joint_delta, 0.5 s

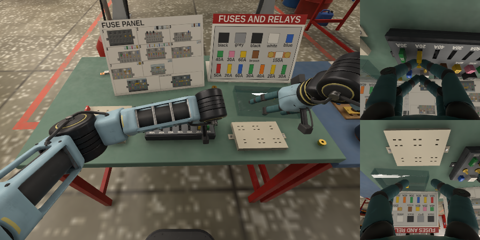R joints 65 80 -58 130 -111 77 138, 474 -296 170, 50 1 -87, -2 100 0, 41, tips 18 -29 131, 19 29 131, -19 66 131, -19 -66 131. L joints 66 3 -79 90 -146 94 172, 506 -70 73, 52 2 -86, -5 100 -1, 2, tips 18 7 130, 19 -11 130, -19 -6 130, -19 4 130. Torso joints 697. Base. Head 0 52. Camera 129 -2 541, 62 0 -78, 0 -100 0

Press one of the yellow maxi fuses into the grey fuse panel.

R500499500499500500499500t500499500i500500500m500500500r500500500 L494500494494495491501498t500476486i501541466m500537470r500464469 B500500500
